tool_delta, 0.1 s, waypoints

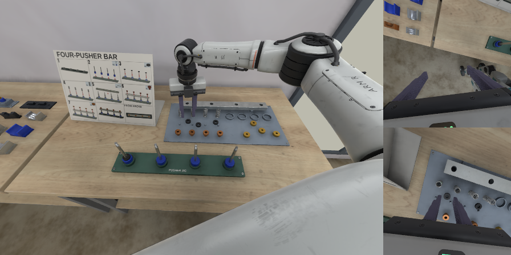R -16 428 441, -1 100 0, 99 1 13, 38. L -526 224 74, 0 100 0, 94 0 34, 128. Base. Head -20 50. Camera 481, 0 77 64, 100 0 0

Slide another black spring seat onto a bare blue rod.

R500500503499500497500 L500501500 B500500500 E501500
